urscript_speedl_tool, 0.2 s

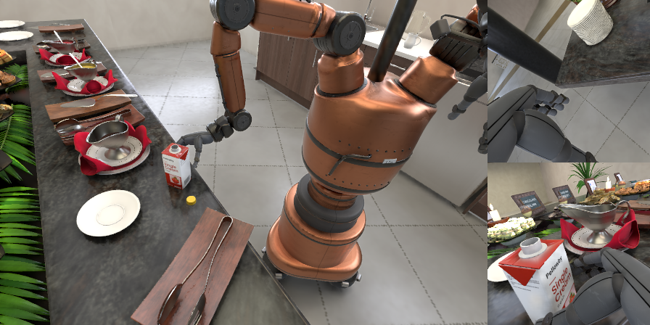R -150 496 581, -30 49 -82, -94 0 34, 74, tips 13 -3 105, 18 83 106, 3 84 105, -10 84 102. L 382 206 353, 0 100 0, 10 0 100, 81, tips 13 10 103, 18 -89 104, 3 -89 105, -11 -90 102. Camera 564, 4 65 76, 100 -6 0

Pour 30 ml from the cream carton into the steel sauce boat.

speedl(in_tool([-0.001, -0.001, 0.081, 0.00, 0.00, 0.00]), a=5) # right
rq_move(17) # right
set_thumb([0.000, 0.000, 0.000]) # right
set_index([0.000, 0.000, 0.000]) # right
set_middle([0.000, -0.006, 0.000]) # right
set_ring([0.000, 0.000, 0.000]) # right
speedl(in_tool([0.000, 0.000, 0.000, 0.00, 0.00, 0.00]), a=5) # left
rq_move(0) # left
set_thumb([0.000, 0.000, 0.000]) # left
set_index([0.000, 0.000, 0.000]) # left
set_middle([0.000, 0.000, 0.000]) # left
set_ring([0.000, 0.000, 0.000]) # left
